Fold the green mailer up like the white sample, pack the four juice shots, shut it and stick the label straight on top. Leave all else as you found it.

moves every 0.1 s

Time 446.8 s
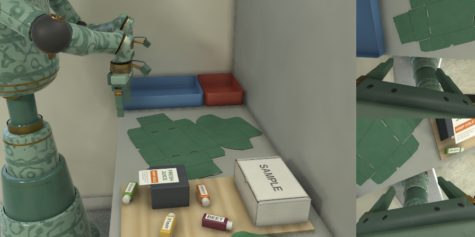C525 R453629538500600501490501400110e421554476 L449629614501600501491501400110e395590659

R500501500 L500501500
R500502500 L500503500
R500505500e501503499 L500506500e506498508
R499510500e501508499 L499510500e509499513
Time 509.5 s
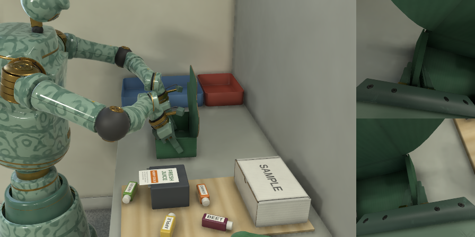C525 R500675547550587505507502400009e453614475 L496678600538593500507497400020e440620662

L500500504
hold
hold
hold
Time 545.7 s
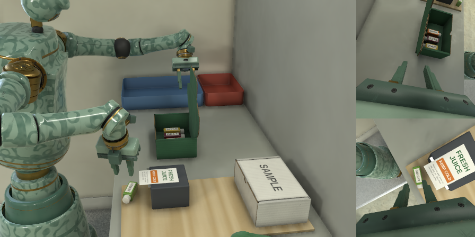C525 R457657483506595530598500480033e392595429 L510643625505582443400501492043e437612670

R499507504498501493508
R498514508497502488500
R499520508498501490500
R502525505
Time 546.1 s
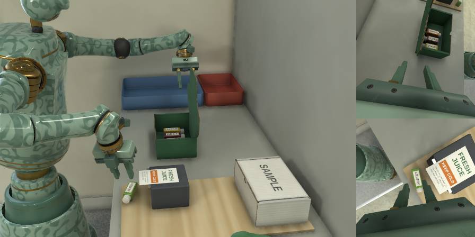C525 R457663486518595527597488479033e390595429 L510643625505582443400501492043e437612670

R504528502
R505528501
R504525502
R503522502
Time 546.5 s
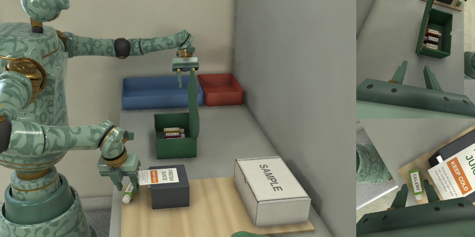C525 R459674486518595527597488479041e395597430 L510643625505582443400501492043e437612670

R502513501
hold
R499501500
hold
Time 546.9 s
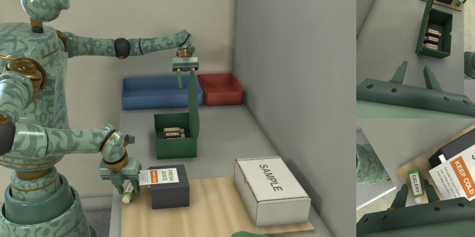C525 R460676486518595527597488479041e396598430 L510643625505582443400501492043e437612670

R500501500500500500497
hold
R500501500500500500497
R499501500
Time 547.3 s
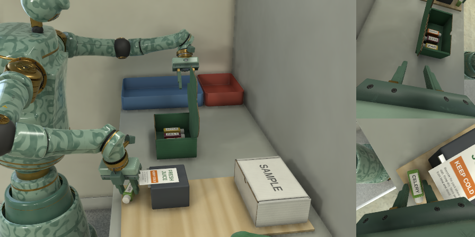C525 R460676486518595527597488479035e396599430 L510643625505582443400501492043e437612670

R499501500500500500497
hold
R499501500500500500497
hold
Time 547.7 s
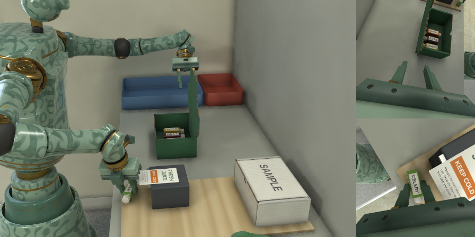C525 R460676486518595527597488479029e396598430 L510643625505582443400501492043e437612670

R500501500500500500497
hold
R500501500500500500497
R499501500500500500497
hold
R500501500500500500497
hold
R499499500
R497486499
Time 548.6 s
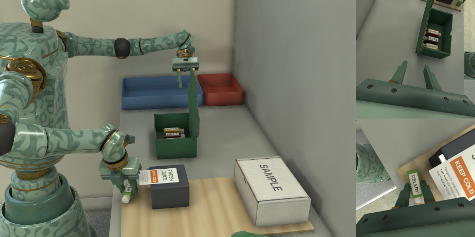C525 R459675486517595527597488479029e396598430 L510644625505582443400501492043e437612670

R495471498
R493455498
R495446500501502500500
R511452512501512500500
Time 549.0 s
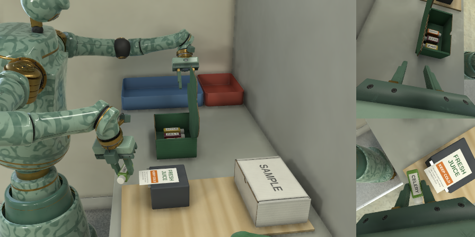C525 R458655486519594527596488476029e389594429 L510643625505582443400501493043e437612670

R528467526502523501500
R543484537503532502500
R550496541503536503500e569514522
R552501543503538502500e572509531
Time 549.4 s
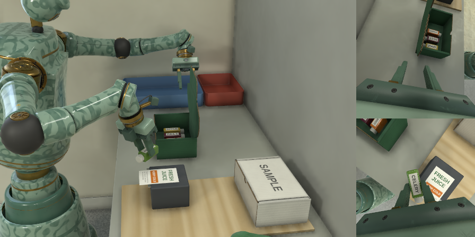C525 R477649501526594520576493435029e410599434 L510643624505582443400501492043e437612670

R550501545502538502500
R543502550503536502500
R536501555503533501500
R522501560502528500500
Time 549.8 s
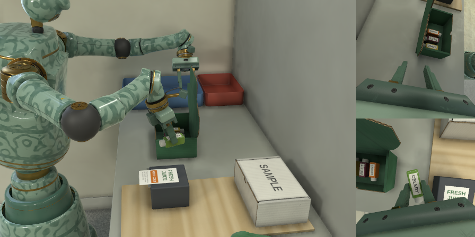C525 R494650522530595509535498406029e438601451 L510643624505582443400501492043e437613670

R510502564501522500500
R500502566501517500500
R495504564501514500500
R493516552501510500500
